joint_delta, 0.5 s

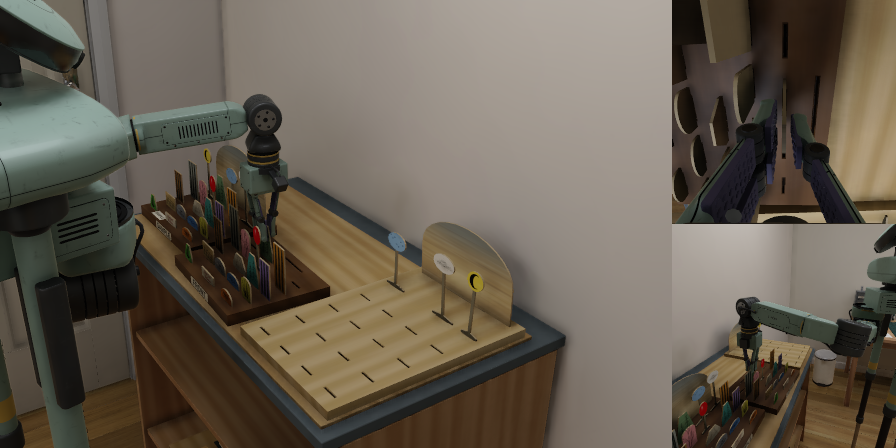R joints -73 101 83 99 78 95 75, 695 197 100, 0 0 -100, 98 -21 0, 12. Torso joints 618. Base. Camera -196 -957 784, 62 66 -42, 73 -68 1

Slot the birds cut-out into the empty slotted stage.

R500500500500500500500502
